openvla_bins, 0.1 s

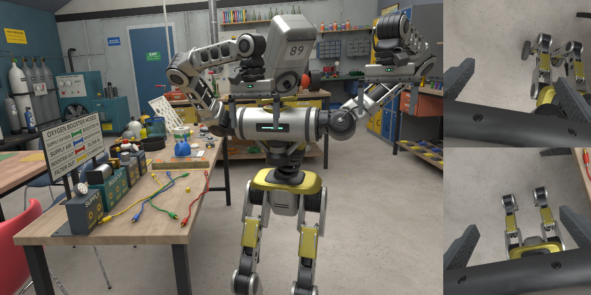R 91 -65 855, 7 96 27, -92 -5 40, 110. L 440 -101 826, 7 96 27, -92 -5 40, 110. Base. Camera 520, -7 -96 -27

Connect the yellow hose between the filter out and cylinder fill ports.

128 128 128 128 128 128 255 128 128 128 128 128 128 255 127 128 126
